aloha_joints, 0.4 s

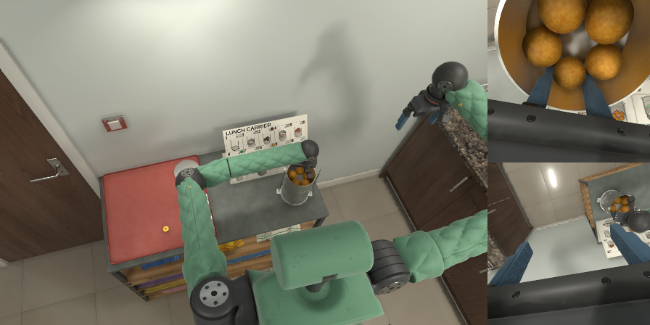R joints 169 83 -132 122 -62 116 -138, 473 -510 695, 0 0 -100, 0 100 0, 110. L joints 68 5 -87 96 59 -90 73, 649 -258 181, 14 -4 -99, 29 96 0, 41. Torso joints 884. Base. Camera -71 227 1611, 49 -14 -86, -23 -97 3
[1.179, 0.094, -1.514, 1.678, 1.037, -1.576, 1.267, 0.37, 2.954, 1.442, -2.306, 2.130, -1.089, 2.022, -2.404, 1.00, 0.884, 0.000, 0.000, 0.000]

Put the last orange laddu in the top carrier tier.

[1.178, 0.092, -1.515, 1.676, 1.037, -1.576, 1.267, 0.40, 2.954, 1.442, -2.306, 2.130, -1.089, 2.022, -2.404, 1.00, 0.884, 0.000, 0.000, 0.000]
